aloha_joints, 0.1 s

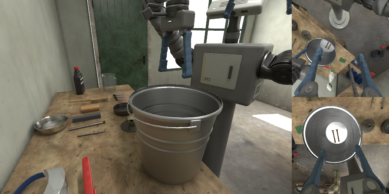R joints 135 9 -110 81 -79 107 39, 475 21 333, 0 0 -100, -17 -99 0, 103. L joints 150 37 -96 95 -98 150 -163, 331 171 491, 0 -1 -100, -20 98 -1, 124. Camera 846 324 426, -60 -72 -36, -76 64 -1
[2.619, 0.644, -1.679, 1.657, -1.718, 2.610, -2.837, 1.00, 2.358, 0.153, -1.915, 1.411, -1.374, 1.872, 0.678, 0.83]

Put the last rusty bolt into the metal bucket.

[2.619, 0.644, -1.679, 1.658, -1.719, 2.610, -2.837, 1.00, 2.437, 0.292, -1.919, 1.538, -1.374, 1.922, 0.645, 1.00]
